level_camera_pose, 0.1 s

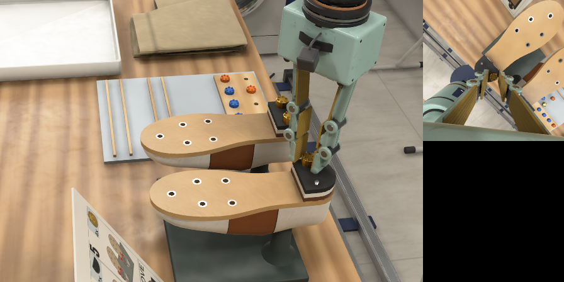R 185 662 826, 0 100 0, -77 0 64, 29. Base. Camera 1737, 3 62 79, 100 -5 0
R546665456500600500423500564029 B500500500

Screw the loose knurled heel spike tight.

R546665457500600500406500533029
